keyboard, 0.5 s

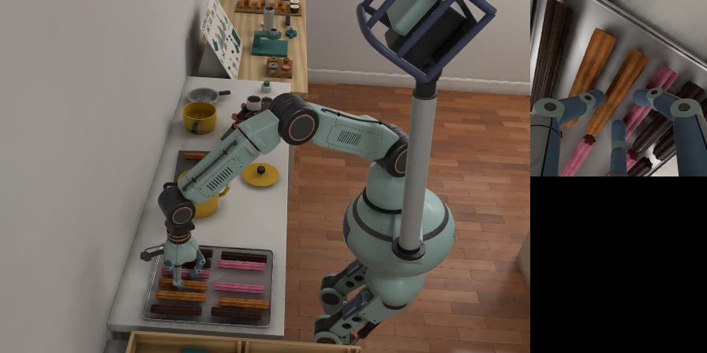R -167 1149 987, 1 100 -1, 9 1 100, 38, tips 0 -27 147, 24 13 147, -24 14 147. Base. Camera 2036, 3 63 78, 100 -5 0

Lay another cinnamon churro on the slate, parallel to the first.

> f12 w1 x5 index -5 -2 0 middle 5 -3 0
